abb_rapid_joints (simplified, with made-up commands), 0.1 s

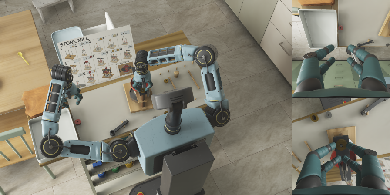R joints 138 8 -128 96 -40 66 164, 429 -11 193, 0 0 -100, 24 97 0, 21, tips 18 -19 131, 19 19 131, -19 8 127, -19 -8 127. L joints 122 73 -91 103 -73 116 -55, 403 360 300, 0 -1 -100, 0 -100 1, 31, tips 19 23 131, 19 -24 131, -19 -24 131, -19 24 131. Torso joints 715. Base. Camera -532 362 1649, 51 -21 -83, -37 -93 1
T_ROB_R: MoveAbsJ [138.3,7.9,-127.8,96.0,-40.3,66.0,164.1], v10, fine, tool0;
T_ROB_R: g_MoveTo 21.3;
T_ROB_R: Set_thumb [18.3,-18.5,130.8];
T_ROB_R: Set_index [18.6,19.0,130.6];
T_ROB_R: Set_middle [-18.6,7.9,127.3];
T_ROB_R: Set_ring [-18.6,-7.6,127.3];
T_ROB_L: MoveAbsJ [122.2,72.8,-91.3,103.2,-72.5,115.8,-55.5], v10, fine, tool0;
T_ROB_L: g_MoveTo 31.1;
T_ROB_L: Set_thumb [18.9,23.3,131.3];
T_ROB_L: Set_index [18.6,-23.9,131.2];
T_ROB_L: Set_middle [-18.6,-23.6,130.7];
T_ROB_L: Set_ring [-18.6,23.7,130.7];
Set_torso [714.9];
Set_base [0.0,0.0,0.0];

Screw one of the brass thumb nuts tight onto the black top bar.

T_ROB_R: MoveAbsJ [137.3,8.2,-126.6,95.5,-41.5,66.9,158.9], v50, fine, tool0;
T_ROB_R: g_MoveTo 6.7;
T_ROB_R: Set_thumb [18.3,-16.5,129.8];
T_ROB_R: Set_index [18.6,16.0,129.6];
T_ROB_R: Set_middle [-18.6,10.9,128.3];
T_ROB_R: Set_ring [-18.6,-10.6,128.3];
T_ROB_L: g_MoveTo 31.5;
T_ROB_L: Set_thumb [18.9,23.5,131.3];
T_ROB_L: Set_index [18.6,-24.3,131.3];
T_ROB_L: Set_middle [-18.6,-23.9,130.8];
T_ROB_L: Set_ring [-18.6,24.1,130.8];
